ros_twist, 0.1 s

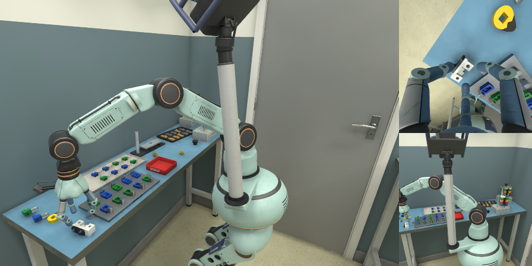R 330 530 61, 0 0 -100, 22 -97 0, 50, tips 0 -33 147, 28 17 147, -28 17 146. Base. Camera -291 897 597, 41 -84 -36, -89 -45 3

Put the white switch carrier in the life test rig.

twist: {linear: {x: 0.004, y: 0.002, z: -0.016}, angular: {x: 0.00, y: 0.00, z: 0.05}}
gripper: {position: 0.050}
thumb: {thumb_x: 0.000, thumb_y: 0.000, thumb_z: 0.000}
index: {index_x: 0.000, index_y: 0.000, index_z: 0.000}
middle: {middle_x: 0.000, middle_y: 0.000, middle_z: 0.000}
cmd_vel: {linear: {x: 0.000, y: 0.000}, angular: {z: 0.00}}
